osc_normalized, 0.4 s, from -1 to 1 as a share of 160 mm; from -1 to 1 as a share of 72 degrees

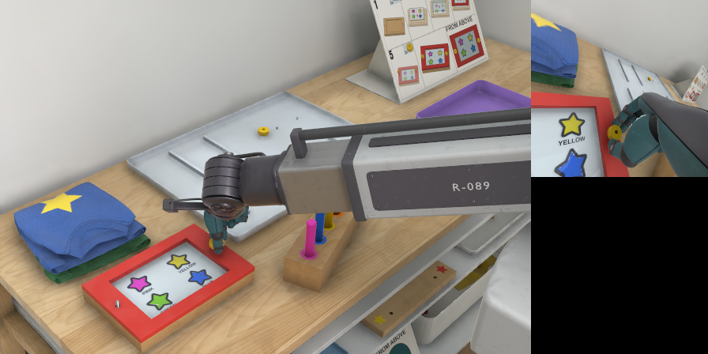R 610 190 53, 0 0 -100, 74 -67 0, 20, tips 15 30 121, 24 66 123, 6 64 122, -8 28 64, -17 31 57. Base. Camera -114 811 842, 58 -59 -56, -70 -72 3

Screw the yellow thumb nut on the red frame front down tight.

[-0.005, 0.002, 0.004, 0.001, -0.002, -0.651, 0.90, 0.000, 0.000, 0.000, 0.000, 0.000, 0.000, 0.000, 0.000, 0.000, 0.000, 0.000, 0.000, 0.000, 0.000, 0.000, 0.000, 0.000, 0.000]
